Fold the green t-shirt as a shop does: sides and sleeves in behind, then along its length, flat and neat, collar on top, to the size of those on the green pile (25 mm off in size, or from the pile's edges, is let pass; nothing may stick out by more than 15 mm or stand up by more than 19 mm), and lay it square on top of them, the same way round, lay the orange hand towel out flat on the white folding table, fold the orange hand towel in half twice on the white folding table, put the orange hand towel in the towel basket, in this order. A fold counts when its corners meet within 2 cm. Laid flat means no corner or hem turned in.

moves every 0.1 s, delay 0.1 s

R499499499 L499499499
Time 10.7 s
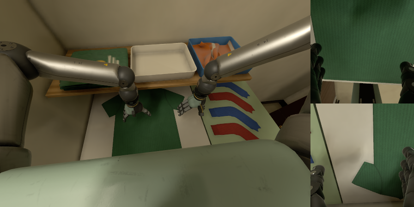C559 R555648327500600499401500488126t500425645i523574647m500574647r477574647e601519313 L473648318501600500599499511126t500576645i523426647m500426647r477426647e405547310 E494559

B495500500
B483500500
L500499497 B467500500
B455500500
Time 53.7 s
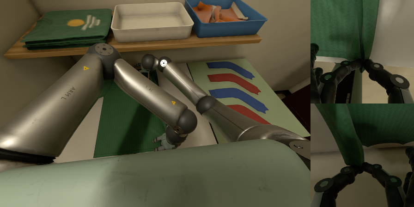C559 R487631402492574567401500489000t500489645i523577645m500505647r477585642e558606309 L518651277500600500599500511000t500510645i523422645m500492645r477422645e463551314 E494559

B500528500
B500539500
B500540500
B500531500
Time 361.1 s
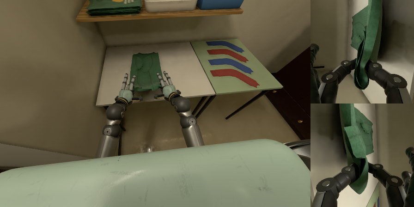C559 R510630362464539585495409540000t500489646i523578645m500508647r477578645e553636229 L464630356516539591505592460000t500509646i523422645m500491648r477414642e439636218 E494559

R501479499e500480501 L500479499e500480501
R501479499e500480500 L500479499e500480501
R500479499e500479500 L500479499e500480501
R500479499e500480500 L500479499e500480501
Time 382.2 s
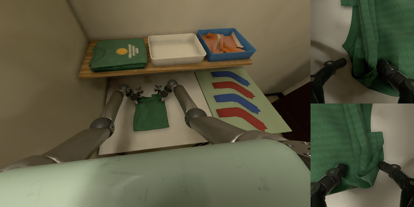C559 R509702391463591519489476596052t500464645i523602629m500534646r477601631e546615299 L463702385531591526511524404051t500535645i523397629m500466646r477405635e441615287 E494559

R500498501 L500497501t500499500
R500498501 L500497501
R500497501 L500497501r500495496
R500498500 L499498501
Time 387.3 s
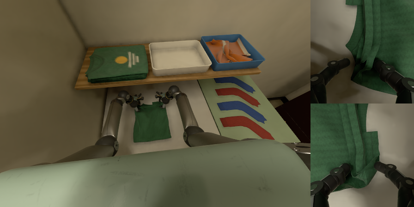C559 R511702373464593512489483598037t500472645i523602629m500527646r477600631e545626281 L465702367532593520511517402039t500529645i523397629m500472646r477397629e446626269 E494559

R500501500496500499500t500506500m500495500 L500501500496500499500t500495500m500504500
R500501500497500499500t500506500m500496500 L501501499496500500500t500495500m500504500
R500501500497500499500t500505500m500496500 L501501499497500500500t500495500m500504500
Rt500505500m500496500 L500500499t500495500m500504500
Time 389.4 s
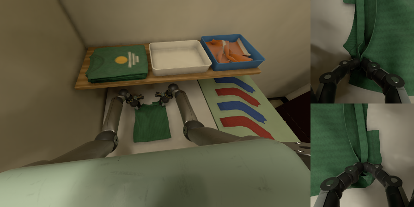C559 R511704373465594506489490599000t500494646i523603629m500507648r477600631e545623286 L465704367533593514511510401000t500507647i523397629m500489648r477397629e446624274 E494559

R500500500t500534475i500494505m500453459r500494504 Lt500465475i500507506m500549461r500506505
Rt500533476i500494505m500453460r500494504 Li500506505r500506505
Rt500532477i500494505r500494504 Li500506505r500506505
Ri500493505r500493504 Li500507505r500507505
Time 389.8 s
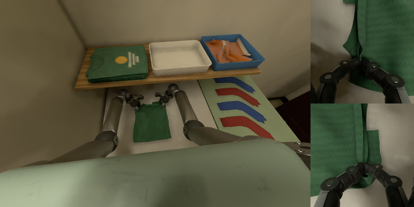C559 R511704374465594506489490599000t500497645i523596635m500507648r477593637e545623287 L465704367533593514511510401000t500506646i523404635m500490647r477405635e446624274 E494559

Ri500493505r500493504 Lr500507504
Ri500493504r500493504 Lr500506504
Ri500493504r500493504 Li500504502r500506504
Rr500493504 Li500504502r500507504
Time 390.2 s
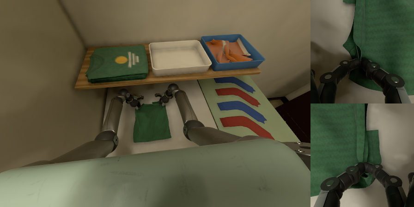C559 R511704374465594506489490599000t500497645i523589640m500507648r477586641e545623287 L465704367533594513512510401000t500507647i523410639m500492647r477412640e445624274 E494559

Ri500494503r500494503 Lt500467476i500504502m500541466r500504502
Li500505503
Ri500495502r500497501 Li500505503r500501500
Ri500496502 Lr500502501
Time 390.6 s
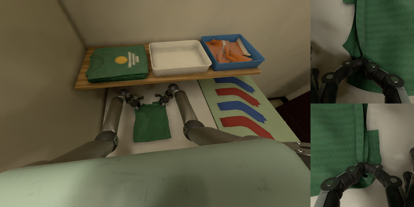C559 R511704374465594506489490599000t500497645i523581643m500507648r477579645e545623287 L465704367533593514511510401000t500505646i523416642m500495645r477417643e445624274 E494559

Lr500503501
Ri500498501 Lr500503501
Lr500503501
R500499498 L501499498r500502501
R501498496 L501499496
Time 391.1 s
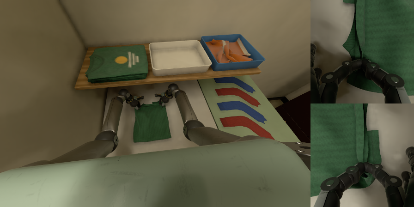C559 R511704374465594506489490599000t500497645i523578645m500507648r477577645e545623287 L465704367533593514511510401000t500505646i523419644m500495645r477421645e446624274 E494559

R501498494 L501498495
R502499494 L501498494
R502499495 L502499495
R502498496 L502499495
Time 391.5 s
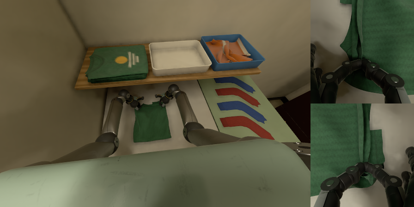C559 R512704372465594506489490599000t500497645i523578645m500507648r477577645e545624285 L465703365533593514511510401000t500505646i523419644m500495645r477422645e446625272 E494559

R501498495 L501498495
R501499495 L501498495
R501499495 L501499495
R501498495 L501499495
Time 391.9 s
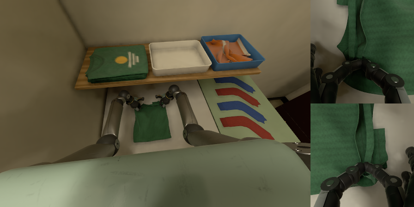C559 R512703370465594506489490599000t500497645i523578645m500507648r477577645e544625283 L466703363533593514511511401000t500505646i523419644m500495645r477422645e447626270 E494559

R501498495 L501498495
R501498495 L502498495
R501499495 L502499495
R501499495 L502499495
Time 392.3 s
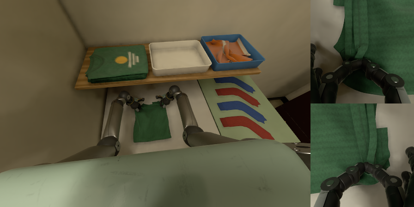C559 R513703368465594506489490599000t500497645i523578645m500507648r477577645e544626281 L467703362533593514511510401000t500505646i523419644m500495645r477422645e448627268 E494559

R501499496
hold
hold
Rt500497500i500510495m500498499r500510495 Lt500473480m500538472
Rt500496500i500516491r500517491 Li500499499r500499499
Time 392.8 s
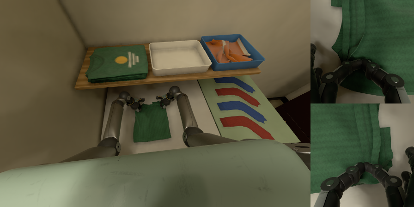C559 R513703368465594506488490599000t500497645i523578645m500507648r477577645e544627280 L467703361533593514511510401000t500505646i523419644m500495645r477422645e448627267 E494559

Ri500518489r500519489 Lt500473479m500538470r500498499
Rt500505496i500504497m500488494r500505497 Lt500472478i500501500m500538469r500501500
Rt500505497i500493504m500491495r500494504 Lt500477484i500507503m500531477r500507503
R499496497t500503498i500493505m500494497r500493504 L500498499t500480486i500506503m500527481r500506502
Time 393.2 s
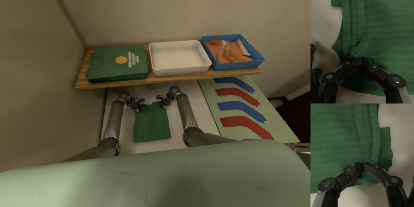C559 R513703368465594506488490599000t500493645i523593636m500507647r477594636e544627280 L467703361533593514511510401000t500506645i523419644m500496644r477421645e448627267 E494559

R498490492501499499500t500499499i500502499m500498498r500502499 L500496500501500500500t500489492i500495497m500516490r500493497
R497486488501499498500t500495500i500511492m500503500r500511492 L501493500502500500500t500502498i500484491m500498500r500481490
R497486486501499497500t500493500i500513491m500505500r500512491 L501492500503500500500t500509500i500476485m500489503r500480489
R496488485501499497500i500512491r500506495 L502493501503500500500t500509501m500489504r500483489
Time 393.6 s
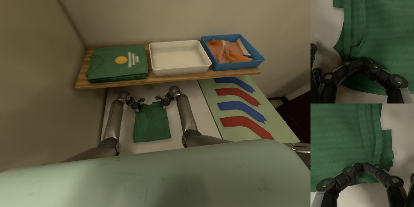C559 R512699364467594507487489599000t500491644i523593636m500508647r477595635e542629274 L467701361533593516511512401000t500509644i523413641m500495644r477414641e449628266 E494559

R495493484501499497500t500497500r500504497 L502495501503500500500t500507501i500488491r500486490
R495497483501499497500m500501500 L502496502503500501500t500503500m500497501r500491493
R495499482501499497500t500501501 L502497503t500499500m500501500r500495496
R494499480502498496500m500499500r500504496 L502497504502500500500
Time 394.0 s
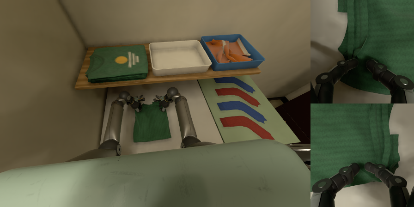C559 R510697358471595508485487598007t500487644i523603629m500511647r477599632e541631266 L468699363532593519511517402013t500516644i523398630m500486647r477399630e449628265 E494559

R493499478502498496500 L503498505t500498501m500502500r500499499
R492500476501498496500t500501500 L503499506t500498501m500502500
R491500476502498496500m500499500 L504499507501499500500t500498500m500502500
R490499475502499496500t500501500m500499500 L504500507t500498500
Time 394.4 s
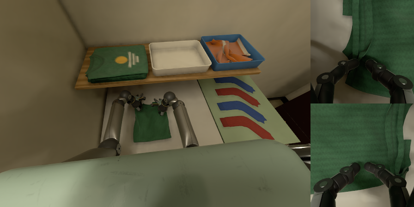C559 R507697348477597509482486597005t500488645i523603629m500511647r477602629e545634258 L469699366532592521511518402009t500514645i523398630m500488647r477398629e449627267 E494559

R489499474502499496500 L504500508501500500500
R490499474502498495500 L504500509m500501500
R490500473502498495500 L505500508501500500500t500499500
R490499474502498496500 L504499508t500498500m500502500
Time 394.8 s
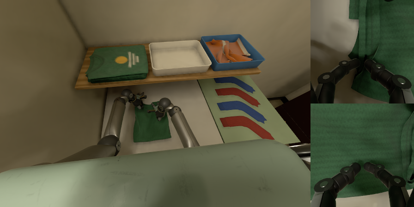C559 R503696339483598512479484596004t500488645i523603629m500510647r477602629e550635252 L471700369532592522512519402006t500513645i523398630m500489647r477397629e448626270 E494559

R490499474501498496500 L503500506501500501500m500501500
R491499475501498496500 L502500505502500501500t500499500
R492500476502498496500 L501501503501500500500
R492500477502498496500 L501501502
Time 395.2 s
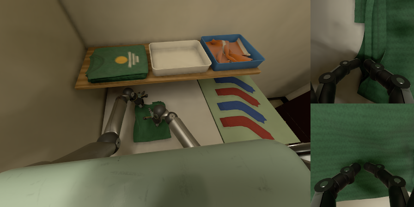C559 R499696328489598514475484595004t500489645i523603629m500510647r477602629e558636248 L472700372531592523511520403003t500511645i523398630m500490647r477397629e448624273 E494559

R493500479502499496500 L501503502
R494500481501499497500 L501505501
R496503483 L500505501
R496506484 L500506500
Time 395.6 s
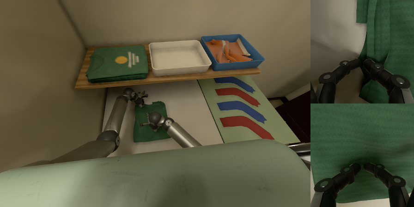C559 R496697319494598517472482594004t500489645i523603629m500510647r477602629e566635249 L473702374532592523512520403003t500511645i523398630m500490647r477397629e447623275 E494559

R496510485500500500500 L500507500
R497513486 L500507500
R497514487 L500507500
R498512489 L500506499
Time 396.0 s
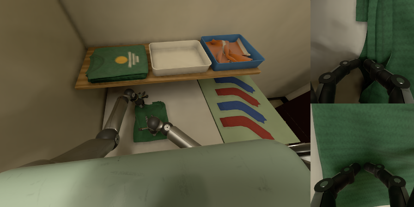C559 R494702312494598516472483594004t500489645i523603629m500510647r477602629e570635250 L473705374532592523512520403003t500511645i523398630m500490647r477397629e447622277 E494559

R500506494
hold
hold
R499499499
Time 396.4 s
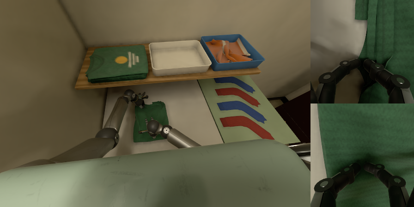C559 R494704310494598516472483594004t500489645i523603629m500510647r477602629e570635250 L473706374532592523512521403003t500511645i523398630m500490647r477397629e446622277 E494559

hold
R500500499 L500499501
R500502499 L499499503
R500503499 L498501504
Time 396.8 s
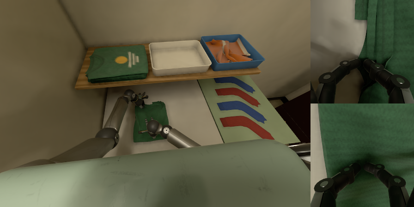C559 R494704310494598516472483594004t500489645i523603629m500510647r477602629e570635250 L473707375532592523512520403003t500511645i523398630m500490647r477397629e446622278 E494559

R500503500 L498502504
R500503499 L499502503
R500503499 L499502500
Lt500501501
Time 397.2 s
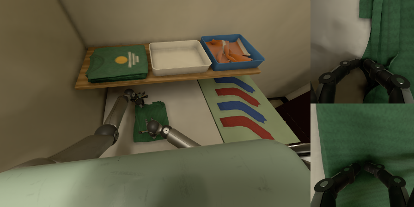C559 R494706310494599516472483594004t500489645i523603629m500510647r477602629e570635251 L472707377532592523512520403003t500511645i523398630m500490647r477397629e446620281 E494559

hold
L500501499
hold
hold
Lt500502501
hold
Lt500503501
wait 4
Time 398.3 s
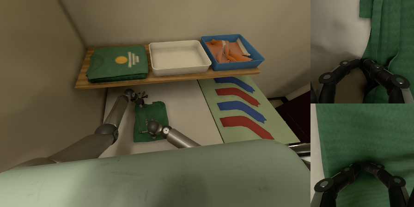C559 R494707310494598516472483594003t500489645i523603629m500510647r477602629e570635251 L472707377532592523512521403003t500511645i523398630m500490647r477397629e446619281 E494559

Rt500501500 L500502498t500503502
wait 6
Rt500499500
R500501499 Lt500504501
L500502498
R500500500
R500500500
hold
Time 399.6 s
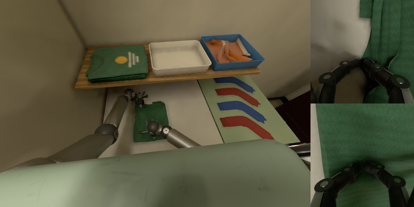C559 R494707310494598516472483594003t500489645i523603629m500510647r477602629e570635251 L472707377532592523512521403003t500511645i523398630m500490647r477397629e446619281 E494559

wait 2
R500500499
R500501497
R500501496
R500500495
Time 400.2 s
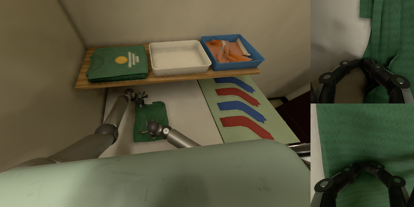C559 R494707309494598516472483594003t500489645i523603629m500510647r477602629e571635251 L472707377532592523512521403003t500511645i523398630m500490647r477397629e446619281 E494559

R501500495
R501500494t500499501
R501500494
R500500495
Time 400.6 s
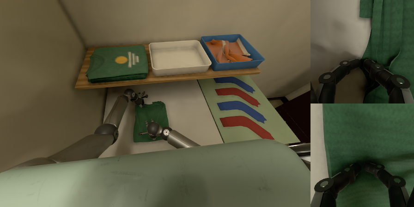C559 R494707307494598516472483594003t500489645i523603629m500510647r477602629e572634250 L472707377532592523512521403003t500511645i523398630m500490647r477397629e446619281 E494559

R500500495t500498501
R500500495
R501500494
R501499494
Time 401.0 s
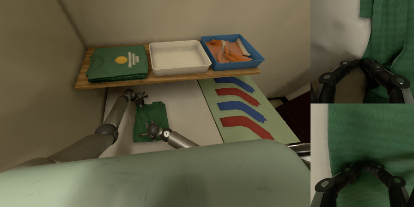C559 R494707305494598516472483594003t500490645i523603629m500510647r477602629e573634250 L472707377532592523512521403003t500511645i523398630m500490647r477397629e446619281 E494559

R500500495
R500500496 Lt500504502
R500500497
hold
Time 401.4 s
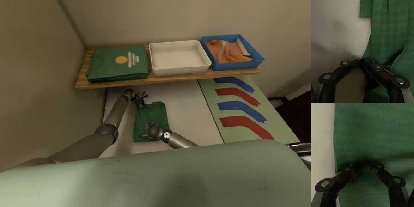C559 R494707304494598516472483594003t500489645i523603629m500510647r477602629e574634250 L472707377532592523512521403003t500511645i523398630m500490647r477397629e446619281 E494559

hold
Rt500497500
R500499500 L500501498
R500496504 L500497498
R500494509501500500500 L500493497
R500495513501501501500t500499501 L500490497t500502501
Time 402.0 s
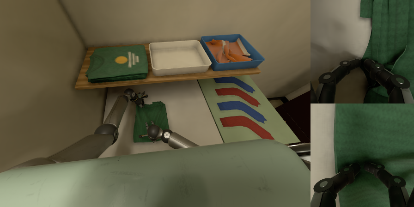C559 R494707304494599516472483594005t500488645i523603629m500510647r477602629e574634249 L472707377532592523512520403005t500512646i523398630m500490647r477397629e446620281 E494559

R501497515500501502500t500501500 L500490497t500499499
R502498516500501503500t500502500 L499491498t500497499
R502498517500501504500 L499493497
R503499518500501504500 L499495496t500498499
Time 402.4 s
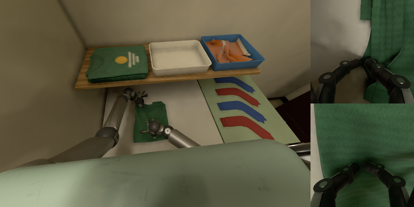C559 R495705312491598517474481595005t500488645i523603629m500510647r477602629e570635248 L472703376532592523512521403005t500513646i523398630m500490647r477397629e446622278 E494559

R503499519500501504500 L499496495501500500500
R504499520501501504500 L498496492
R504499520501501504500 L498496489
R505499521500501504500 L499496488501500500500
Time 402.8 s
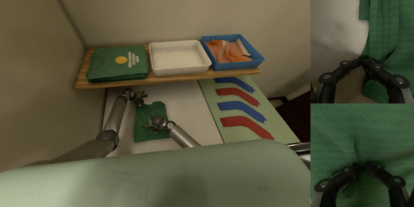C559 R496705320486598517476480595004t500488645i523603629m500510647r477602629e567635247 L471702374532592524512521403003t500511645i523398630m500490647r477397629e447624274 E494559

R506498521500502504500 L499497487
R507498522500502505500 L498498485
R507499522500501505500 L498498484501500500500
R507499522501501505500t500501500 L498498483
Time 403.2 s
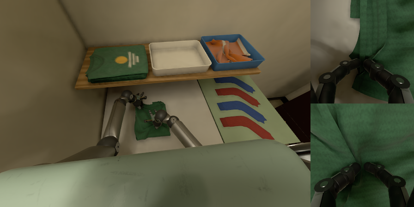C559 R499705331479596517480479596004t500488645i523603629m500510647r477602629e560636249 L470700368531592525512522403003t500511645i523398630m500490647r477397629e448628266 E494559

R507499522501501505500e493499512 L498498483
R507499521500502505500 L499498484
R507499521500502504500 L499498486501500500500
R506499520500501504500t500501499 L499499488
